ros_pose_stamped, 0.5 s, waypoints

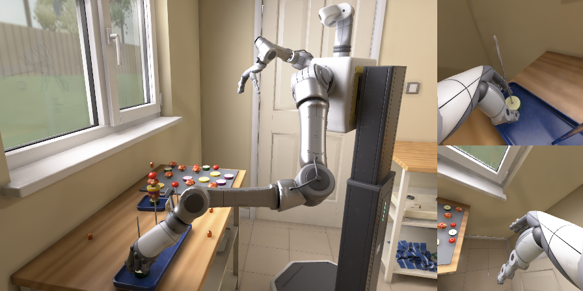R 559 -58 429, 0 0 -100, 100 0 0, 104, tips 9 -10 133, 25 112 135, 7 113 135, -11 113 131. L 198 869 36, 42 2 -91, 5 -100 0, 26, tips 14 -20 134, 17 -76 135, 7 -48 68, -11 -47 60. Base. Camera -397 1192 536, 67 -70 -26, -73 -69 -1
right_pose: {position: {x: 0.5593, y: -0.0582, z: 0.4294}, orientation: {x: 0.707, y: 0.707, z: -0.002, w: 0.000}}
right_gripper: {position: 0.1037}
right_thumb: {thumb_x: 0.0088, thumb_y: -0.0100, thumb_z: 0.1331}
right_index: {index_x: 0.0249, index_y: 0.1122, index_z: 0.1349}
right_middle: {middle_x: 0.0065, middle_y: 0.1127, middle_z: 0.1353}
right_ring: {ring_x: -0.0114, ring_y: 0.1131, ring_z: 0.1313}
left_pose: {position: {x: 0.1984, y: 0.8685, z: 0.0362}, orientation: {x: -0.976, y: -0.024, z: -0.217, w: 0.007}}
left_gripper: {position: 0.0259}
left_thumb: {thumb_x: 0.0135, thumb_y: -0.0199, thumb_z: 0.1341}
left_index: {index_x: 0.0172, index_y: -0.0757, index_z: 0.1355}
left_middle: {middle_x: 0.0066, middle_y: -0.0483, middle_z: 0.0679}
left_ring: {ring_x: -0.0111, ring_y: -0.0471, ring_z: 0.0603}
base: {forward: 0.0000, left: 0.0000, turn_left: 0.000}

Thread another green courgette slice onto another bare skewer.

right_pose: {position: {x: 0.5590, y: -0.0586, z: 0.4296}, orientation: {x: 0.707, y: 0.707, z: -0.002, w: 0.000}}
left_pose: {position: {x: 0.2070, y: 0.8606, z: 0.1891}, orientation: {x: -0.976, y: -0.017, z: -0.218, w: 0.003}}
left_gripper: {position: 0.0387}
left_thumb: {thumb_x: 0.0125, thumb_y: -0.0121, thumb_z: 0.1342}
left_index: {index_x: 0.0165, index_y: -0.0883, index_z: 0.1356}
left_middle: {middle_x: 0.0066, middle_y: -0.0472, middle_z: 0.0794}
left_ring: {ring_x: -0.0111, ring_y: -0.0440, ring_z: 0.0707}
base: {forward: 0.0001, left: 0.0000, turn_left: -0.001}
